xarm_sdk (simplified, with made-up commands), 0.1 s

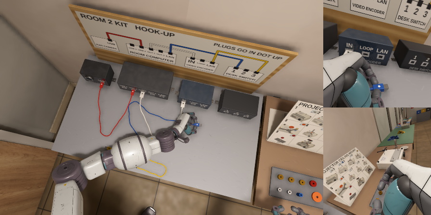R 606 -196 275, 59 43 -69, 57 -82 -3, 14, tips 24 34 133, 26 82 135, 9 54 93. L 710 266 0, 43 -55 -71, -78 -62 0, 2, tips 25 -41 133, 27 -72 136, 9 -55 83. Base. Camera 402 260 1160, 22 18 -96, 65 -76 0
right.set_servo_cartesian([605.9, -196.4, 275.2, -177.9, -46.5, 33.3])
right.set_gripper_position(98)
right.move_thumb(24.1, 34.0, 133.2)
right.move_index(25.8, 82.1, 135.3)
right.move_middle(8.9, 54.1, 92.8)
left.set_servo_cartesian([710.3, 265.7, 0.2, 179.7, -44.4, -51.3])
left.set_gripper_position(14)
left.move_thumb(24.8, -41.0, 132.9)
left.move_index(27.0, -71.6, 135.6)
left.move_middle(8.7, -55.0, 82.7)
base.move(0.0, 0.0, 0.0)

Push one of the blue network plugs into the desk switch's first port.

right.set_servo_cartesian([606.2, -196.1, 274.9, -177.9, -46.5, 33.3])
right.set_gripper_position(97)
right.move_thumb(24.2, 33.8, 133.2)
right.move_middle(8.9, 54.6, 92.3)
left.set_servo_cartesian([710.4, 265.7, 11.2, 179.7, -44.4, -50.8])
left.set_gripper_position(3)
left.move_thumb(28.0, -64.8, 119.7)
left.move_index(31.4, -49.1, 120.9)
left.move_middle(8.7, -55.0, 78.7)
base.move(0.1, 0.2, 0.0)
